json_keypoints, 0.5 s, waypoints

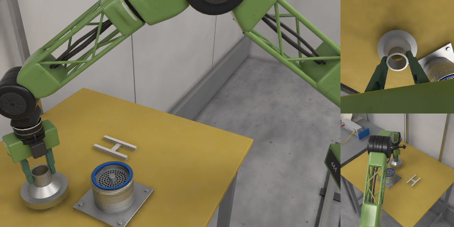R 1001 63 71, 0 0 -100, -78 -62 0, 45. Camera 694 715 692, -2 -83 -55, -100 2 1
{"arm": {"points": [1001.8, 63.0, 191.3, 1026.9, 83.5, 71.2, 975.7, 42.9, 71.4]}}

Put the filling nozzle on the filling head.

{"arm": {"points": [957.8, 66.7, 287.4, 972.9, 89.8, 167.3, 941.8, 43.5, 167.5]}}
